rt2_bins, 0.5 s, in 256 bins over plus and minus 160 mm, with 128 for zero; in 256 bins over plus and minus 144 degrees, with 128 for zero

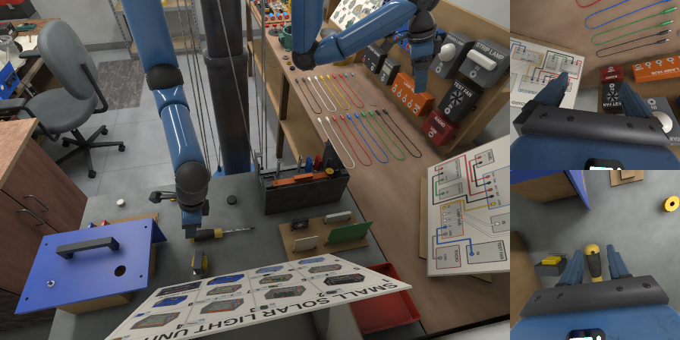R 485 -202 64, 0 -23 -97, -100 0 0, 44. L 272 549 315, 19 32 -93, -87 50 0, 94. Base. Camera 861 -78 726, -63 12 -76, 20 98 -1

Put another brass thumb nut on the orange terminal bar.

0 46 93 117 136 128 128 137 128 128 128 128 128 128 0 128 128 128
